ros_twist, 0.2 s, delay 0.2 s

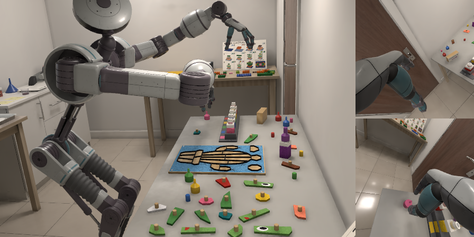R 528 356 73, 0 0 -100, 40 92 0, 25, tips 22 26 153, 22 89 155, 8 54 93. L 698 636 356, 0 0 -100, -96 30 0, 119, tips 22 14 152, 30 -130 154, 6 -130 154. Base. Camera 766 -1417 557, -21 93 -29, 98 20 -8

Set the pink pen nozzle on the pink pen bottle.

right_twist: {linear: {x: 0.001, y: 0.001, z: -0.084}, angular: {x: 0.00, y: 0.00, z: 0.00}}
right_gripper: {position: 0.025}
right_thumb: {thumb_x: 0.000, thumb_y: 0.000, thumb_z: 0.000}
right_index: {index_x: 0.000, index_y: 0.000, index_z: 0.000}
right_middle: {middle_x: 0.000, middle_y: 0.000, middle_z: 0.000}
left_twist: {linear: {x: 0.000, y: 0.000, z: 0.000}, angular: {x: 0.00, y: 0.00, z: 0.00}}
left_gripper: {position: 0.119}
left_thumb: {thumb_x: 0.000, thumb_y: 0.000, thumb_z: 0.000}
left_index: {index_x: 0.000, index_y: 0.000, index_z: 0.000}
left_middle: {middle_x: 0.000, middle_y: 0.000, middle_z: 0.000}
cmd_vel: {linear: {x: 0.000, y: 0.000}, angular: {z: 0.00}}
